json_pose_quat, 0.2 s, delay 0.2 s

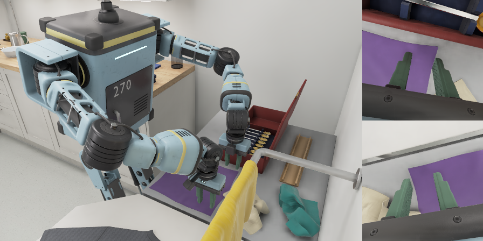R 465 -118 47, 1 0 -100, -100 0 -1, 34. L 467 113 44, -1 1 -100, 100 -1 -1, 33. Base. Camera 747 -718 750, -45 73 -50, 86 51 -2
{"right": {"position": [0.465, -0.118, 0.047], "rotation": [0.002, -0.706, 0.708, -0.004], "gripper": 0.034}, "left": {"position": [0.467, 0.113, 0.044], "rotation": [0.006, -0.709, -0.705, -0.001], "gripper": 0.033}, "base": [0.000, 0.000, 0.000]}

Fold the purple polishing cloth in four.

{"right": {"position": [0.465, -0.117, 0.024], "gripper": 0.031}, "left": {"position": [0.470, 0.114, 0.021], "rotation": [0.005, -0.709, -0.705, -0.001]}}
